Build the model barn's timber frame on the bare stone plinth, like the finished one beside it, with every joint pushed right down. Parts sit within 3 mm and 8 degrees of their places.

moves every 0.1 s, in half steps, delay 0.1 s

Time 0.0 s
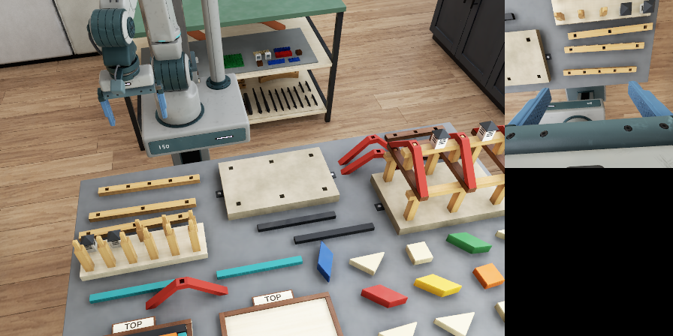C546 R427661441500600500402501480110e428592528

hold
R500496500
R500484500e500484500
R500466500e500466500
R500452500e500454500
R500446500e500454502
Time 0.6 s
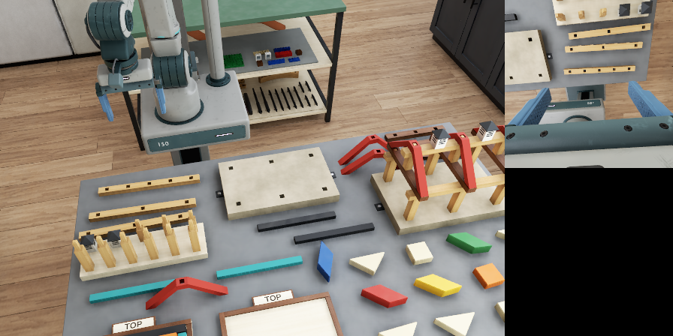C546 R427657441500600500402500480110e428589528

R500448500e500456502
R500452500e500456500
R500456500e500456500
R500458500e500456500
R500458500e500456500
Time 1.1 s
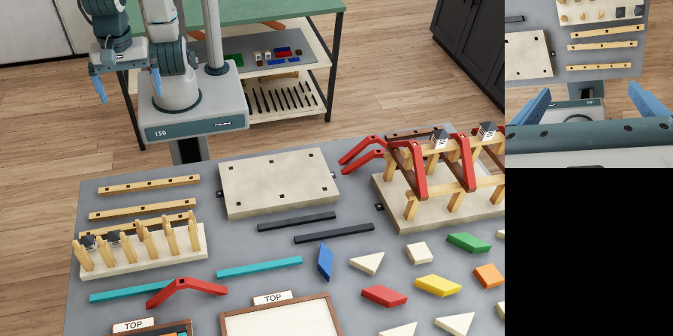C546 R427644441500600500402501480110e428577528

R500464500e500456498
R500478500e500464498
hold
hold
hold
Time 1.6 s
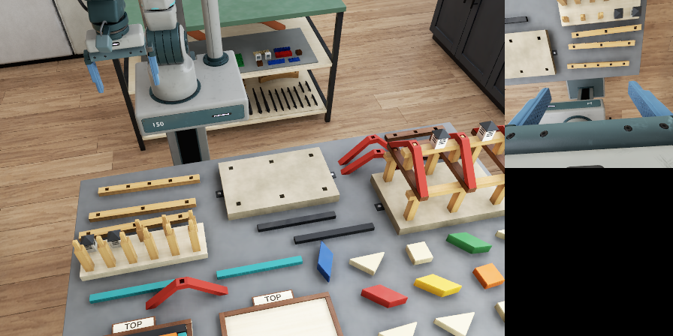C546 R427638441500600500402501480110e428568528

hold
hold
R500512488500500500460
R500530474500500500460
R502560452500500500460
R504584434500500500464
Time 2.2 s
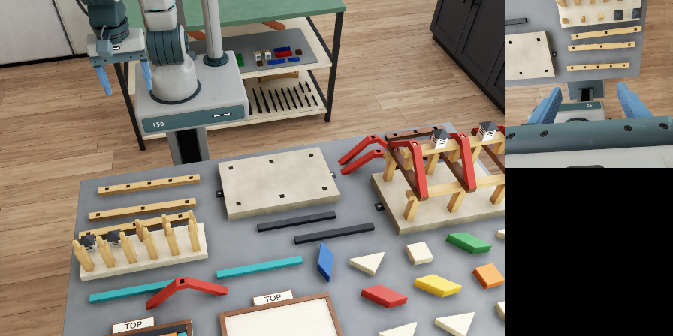C546 R427640439500600500402500480070e428568525

R504600422
R504604416
R504606414
R504606414
R504606414
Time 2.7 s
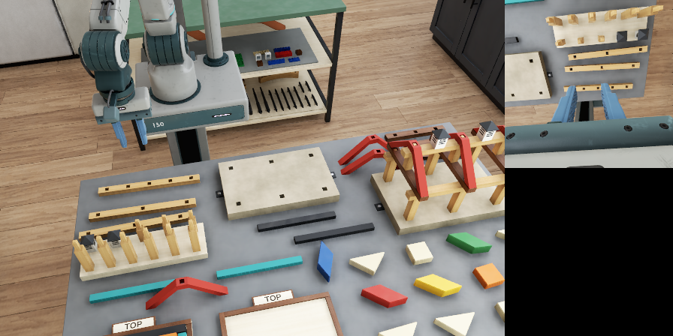C546 R428665420500600501402501480034e430573500

R504604414
R504602418498498500500
R504594424
R502570442
R500544462
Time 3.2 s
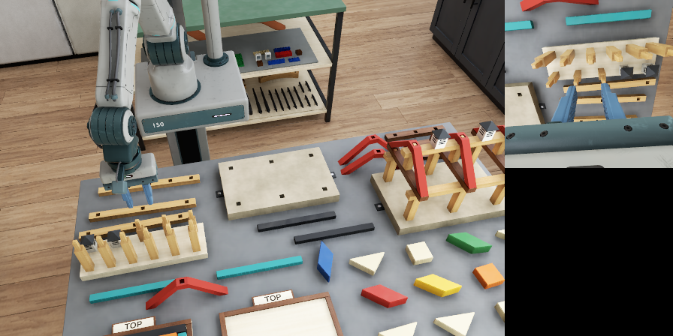C546 R429692398500600501402501479034e432587473

R500520482
hold
hold
hold
hold
R498516500
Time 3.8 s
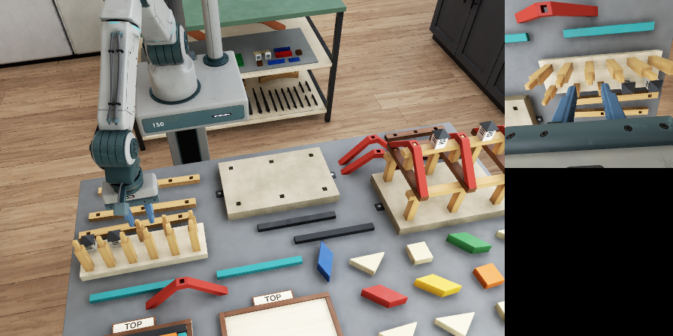C546 R430698393501600500402501479034e432591467

R496538502
R498570502
R500590500
R500596500
R500586500
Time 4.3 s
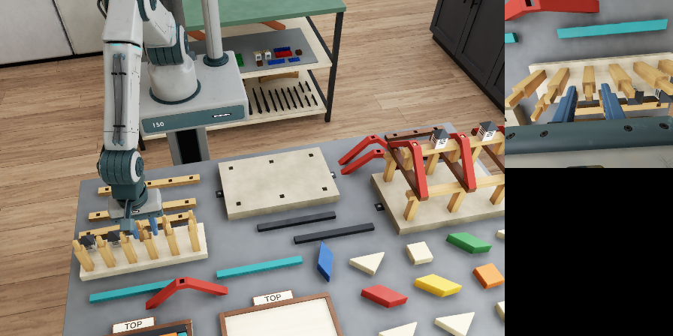C546 R429713393500600500402501479034e432596461

R500562500
R500538500
R500516500
hold
hold
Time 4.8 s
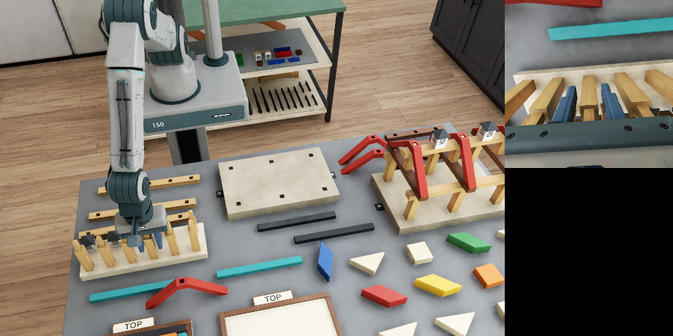C546 R429725393500600500402501479034e432604455

R500498500500500500466
hold
hold
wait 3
R500484500
R500464500
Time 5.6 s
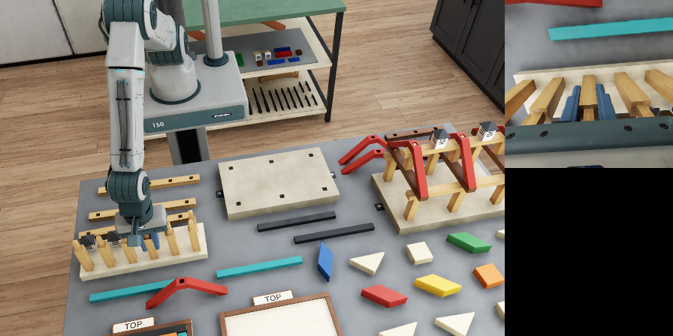C546 R429725393500600500402501479019e432603455

R500432500
R500406500
R502382500
R504372502
R508368504
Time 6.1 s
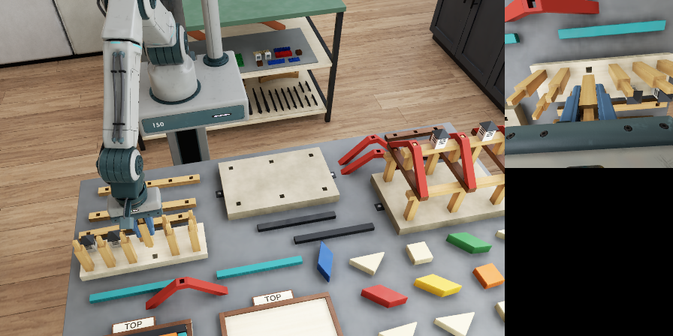C546 R429706393501600500402500479019e432594464

R512374508
R524398514
R540428522
R570464538
R596488552
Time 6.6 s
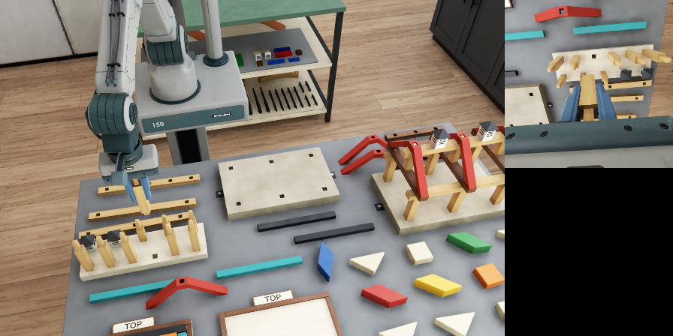C546 R434677396501600500402501479019e433584477

R612500562
R616508564
R612524564
R610540562
R608548560
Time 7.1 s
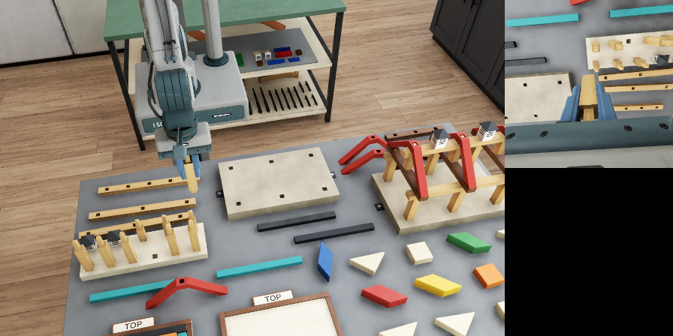C546 R461678412500600500402500479019e442579487

R608548560
R608548560500502498500
R608550560
R608550560
R606550560
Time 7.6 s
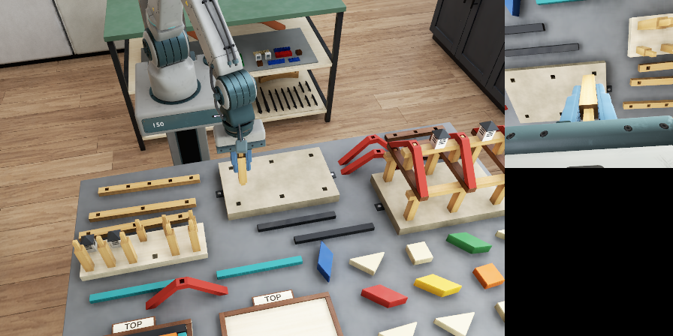C546 R489691427500600500402500480019e453581489

R596550554
R582550544
R550546528
R522540514
R504524504
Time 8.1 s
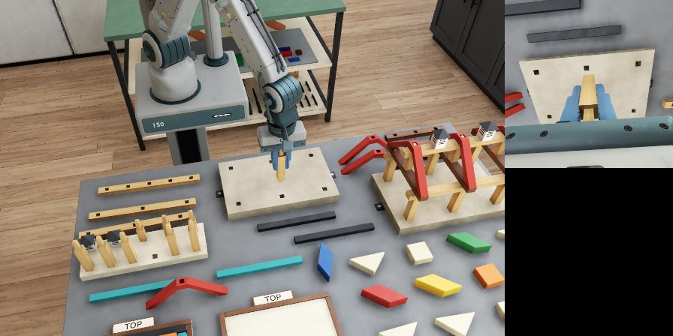C546 R511704440500600500402500480019e466586487

hold
R500500500
hold
R500502498
R500518500
R500536500
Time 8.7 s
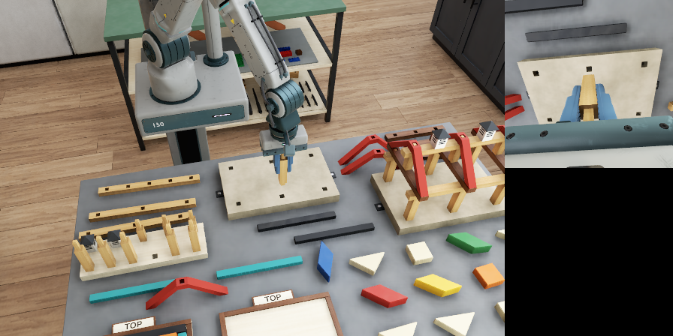C546 R512707440501600500402501480019e467588486

R498552500
R500558498
R498554500
R500544500
R500534502
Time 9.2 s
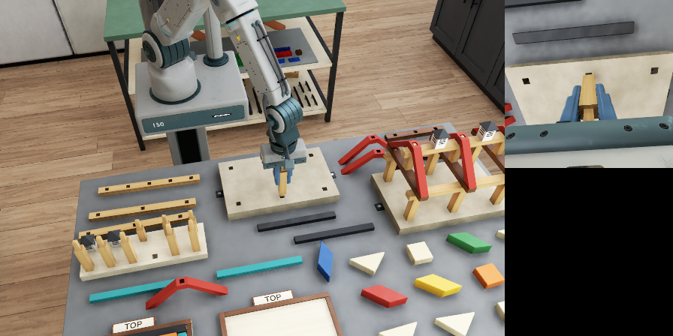C546 R512718440500600501402501480019e472593481

R500530500
R500524500
hold
hold
R498508502
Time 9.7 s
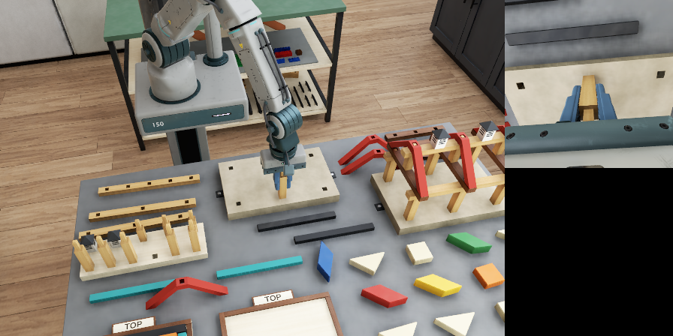C546 R512723440501600500402500480019e474596479

R498502502502500500515
R498500502
R500498500
hold
R500496500
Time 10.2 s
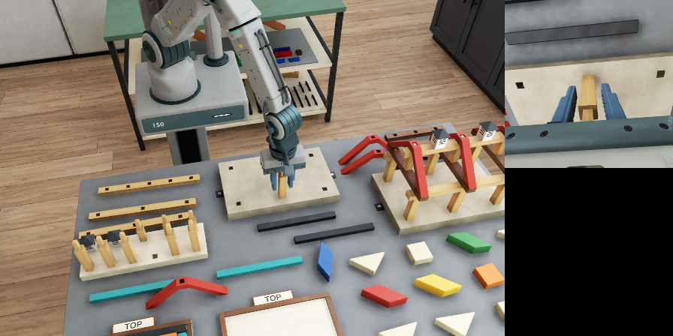C546 R512723440500600501402501480034e474596479

R500484500
R500468500
R500452500
R500442500
R500438500
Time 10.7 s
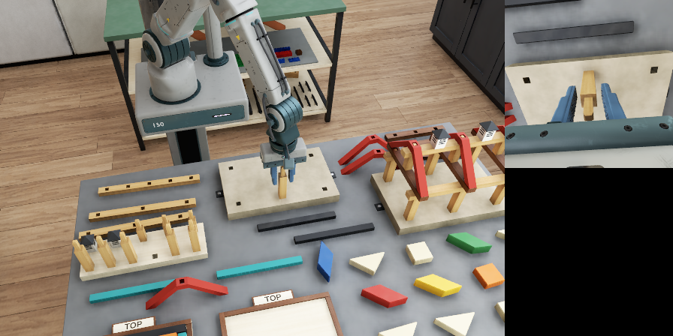C546 R512716440501600501402501480034e471592482

R498438500
R496436498
R488438494
R464452484
R436472470
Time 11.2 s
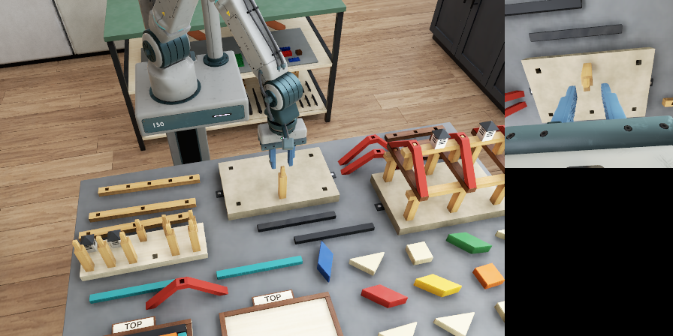C546 R510700440501600501402501480034e465585488

R408488456
R390498448
R380502444
R378504444
R380502444
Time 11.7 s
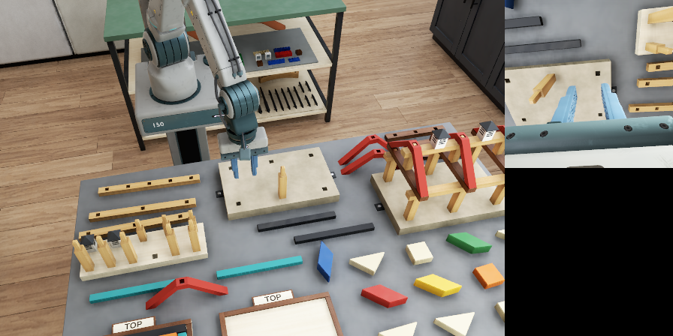C546 R485698427501600501402501480034e453582486

R382502444
R380502444498500502500
R380504444
R380504444
R380502444
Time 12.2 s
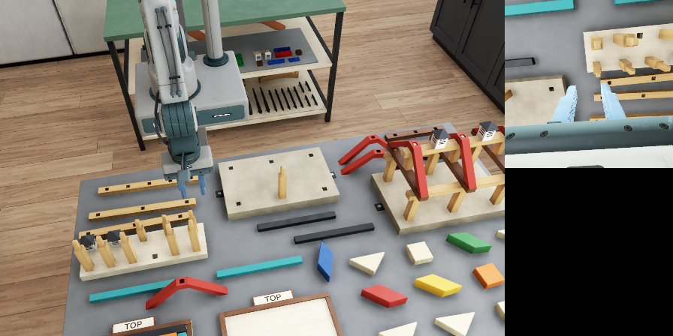C546 R454698413501600500402501480034e441583480

R380502444
R380502446
R382502444
R382502444
R386504448
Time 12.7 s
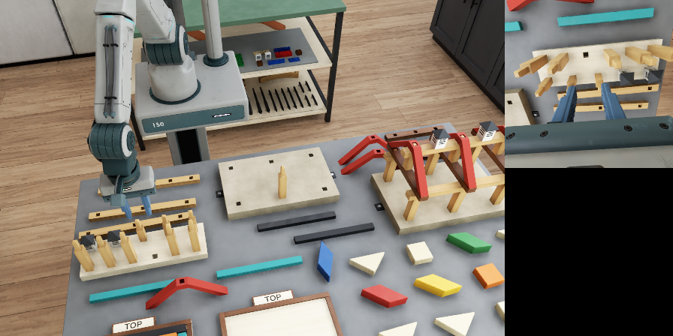C546 R423699398501600500402501480034e429588471

R396504452
R422504464
R450504476
R478502490
R494500496
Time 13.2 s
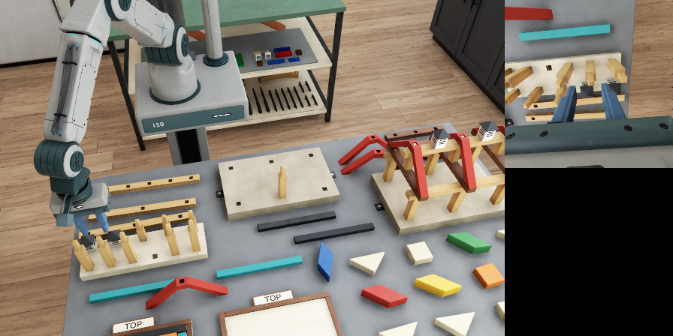C546 R403700388501600500402501480034e418596463

hold
hold
hold
hold
R500516500
R500536500
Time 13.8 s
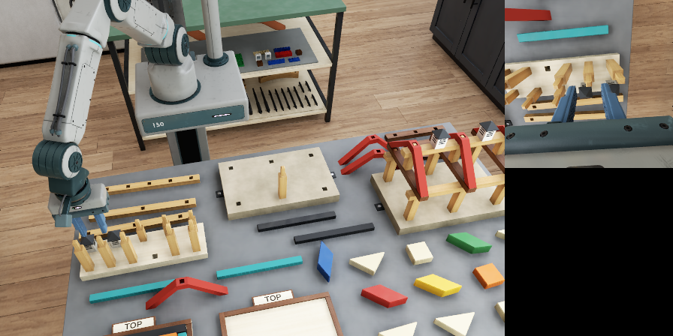C546 R403700388500600500402500480034e418596462

R500564500
R500584498
R500590500
R502580500
R502556502
